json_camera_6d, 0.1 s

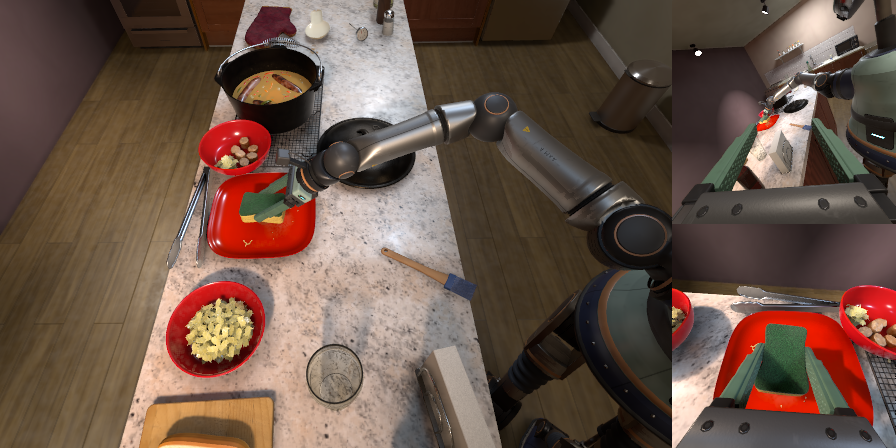R -165 -42 822, -77 35 54, 3 -82 57, 55. L 422 331 245, -38 -72 58, 88 -8 47, 80. Camera 1655, -2 -56 -83
{"right": {"position": [-0.165, -0.042, 0.822], "rotation": [-0.639, -0.458, -0.619, 0.030, -0.818, 0.574], "gripper": 0.055}, "left": {"position": [0.422, 0.331, 0.245], "rotation": [0.297, -0.689, -0.661, 0.877, -0.076, 0.473], "gripper": 0.080}}

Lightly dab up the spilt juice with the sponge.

{"right": {"position": [-0.175, -0.044, 0.834], "rotation": [-0.630, -0.508, -0.587, 0.125, -0.812, 0.570], "gripper": 0.054}, "left": {"position": [0.422, 0.331, 0.245], "rotation": [0.297, -0.689, -0.662, 0.878, -0.076, 0.473], "gripper": 0.080}}
